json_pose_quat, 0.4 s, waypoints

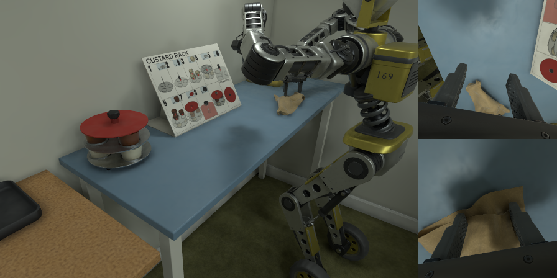R 371 -114 16, -4 -4 -100, -63 -78 5, 56. L 296 298 202, 6 -17 -98, 98 -16 9, 53. Base. Camera -348 1077 463, 66 -59 -46, -66 -75 0
{"right": {"position": [0.371, -0.114, 0.016], "rotation": [0.023, 0.943, -0.332, -0.011], "gripper": 0.056}, "left": {"position": [0.296, 0.298, 0.202], "rotation": [0.084, 0.760, 0.644, -0.029], "gripper": 0.053}, "base": [0.000, 0.000, 0.000]}

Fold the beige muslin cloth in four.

{"right": {"position": [0.374, -0.111, 0.014], "rotation": [0.023, 0.943, -0.332, -0.007], "gripper": 0.050}, "left": {"position": [0.297, 0.298, 0.202], "rotation": [0.086, 0.758, 0.646, -0.031]}}
